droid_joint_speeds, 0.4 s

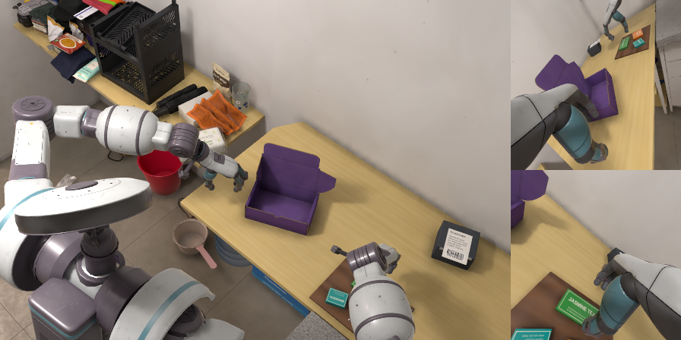R joints 71 79 -74 115 45 -60 54, 614 -462 993, -3 -12 -99, 99 -13 -1, 74, tips 21 10 153, 30 105 154, 6 105 154. L joints 83 54 -84 120 62 -53 15, 602 96 1021, 8 6 -99, -59 81 0, 60, tips 22 -17 153, 30 -98 154, 6 -98 154. Torso joints 550. Base. Camera -294 -599 2486, 53 34 -77, 57 -82 3

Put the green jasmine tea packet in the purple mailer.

[-0.17, -0.04, -0.05, -0.05, -0.23, 0.14, 0.14, 0.44, 0.000, 0.009, 0.000, 0.000, -0.011, 0.000, 0.000, -0.009, 0.000, 0.00, 0.00, 0.00, 0.00, 0.00, 0.00, 0.00, 0.49, 0.000, 0.000, 0.000, 0.000, 0.000, 0.000, 0.000, 0.000, 0.000, 0.000, 0.000, 0.000, 0.000]
